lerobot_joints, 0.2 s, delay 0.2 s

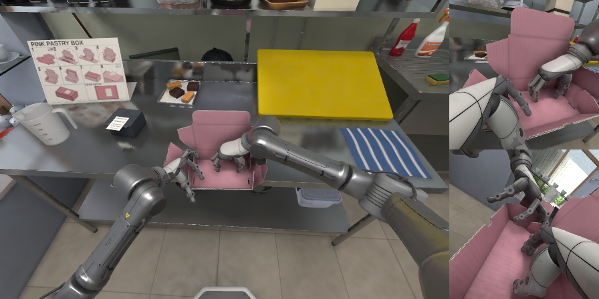R joints 42 34 -54 107 62 -63 -13, 564 -15 868, 0 0 -100, 19 98 0, 59, tips 13 15 133, 26 91 135, 7 91 135, -11 44 70. L joints 2 22 -27 129 25 -67 53, 502 89 895, -1 -64 -77, -100 2 0, 104, tips 6 32 123, 24 -53 132, 10 -146 110, -14 -146 106. Torso joints 781. Base. Head 0 49. Camera 128 0 1477, 66 0 -75, 0 -100 0
{"right_j1.pos": 42.3, "right_j2.pos": 33.5, "right_j3.pos": -54.0, "right_j4.pos": 106.7, "right_j5.pos": 62.5, "right_j6.pos": -62.8, "right_j7.pos": -13.2, "right_grip.pos": 57, "right_thumb_x.pos": 12.8, "right_thumb_y.pos": 15.0, "right_thumb_z.pos": 133.4, "right_index_x.pos": 25.7, "right_index_y.pos": 90.7, "right_index_z.pos": 135.1, "right_middle_x.pos": 6.8, "right_middle_y.pos": 90.8, "right_middle_z.pos": 134.6, "right_ring_x.pos": -11.0, "right_ring_y.pos": 43.8, "right_ring_z.pos": 70.5, "left_j1.pos": 2.4, "left_j2.pos": 22.4, "left_j3.pos": -26.8, "left_j4.pos": 129.0, "left_j5.pos": 24.6, "left_j6.pos": -66.6, "left_j7.pos": 53.4, "left_grip.pos": 100, "left_thumb_x.pos": 6.2, "left_thumb_y.pos": 31.7, "left_thumb_z.pos": 122.6, "left_index_x.pos": 23.7, "left_index_y.pos": -53.4, "left_index_z.pos": 132.4, "left_middle_x.pos": 10.4, "left_middle_y.pos": -145.6, "left_middle_z.pos": 110.3, "left_ring_x.pos": -14.2, "left_ring_y.pos": -146.1, "left_ring_z.pos": 106.2, "t1.pos": 780.7, "forward.pos": 0.0, "left.pos": 0.0, "turn_left.pos": 0.0, "pan.pos": 0.1, "tilt.pos": 48.7}

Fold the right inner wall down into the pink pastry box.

{"right_j1.pos": 41.9, "right_j2.pos": 33.1, "right_j3.pos": -55.0, "right_j4.pos": 105.5, "right_j5.pos": 61.5, "right_j6.pos": -63.1, "right_j7.pos": -13.3, "right_grip.pos": 65, "right_thumb_x.pos": 11.8, "right_thumb_y.pos": 9.2, "right_thumb_z.pos": 133.7, "right_index_x.pos": 25.7, "right_index_y.pos": 93.5, "right_index_z.pos": 135.7, "right_middle_x.pos": 6.9, "right_middle_y.pos": 93.6, "right_middle_z.pos": 135.4, "right_ring_x.pos": -11.0, "right_ring_y.pos": 43.8, "right_ring_z.pos": 70.6, "left_j1.pos": 1.3, "left_j2.pos": 22.1, "left_j3.pos": -27.1, "left_j4.pos": 128.8, "left_j5.pos": 24.2, "left_j6.pos": -65.4, "left_j7.pos": 53.0, "left_grip.pos": 100, "left_thumb_x.pos": 6.0, "left_thumb_y.pos": 30.6, "left_thumb_z.pos": 123.6, "left_index_x.pos": 23.7, "left_index_y.pos": -53.3, "left_index_z.pos": 132.3, "left_middle_x.pos": 6.6, "left_middle_y.pos": -143.3, "left_middle_z.pos": 112.5, "left_ring_x.pos": -11.7, "left_ring_y.pos": -141.5, "left_ring_z.pos": 109.7, "t1.pos": 779.3, "forward.pos": 0.0, "left.pos": 0.0, "turn_left.pos": 0.0, "pan.pos": 0.2, "tilt.pos": 48.7}
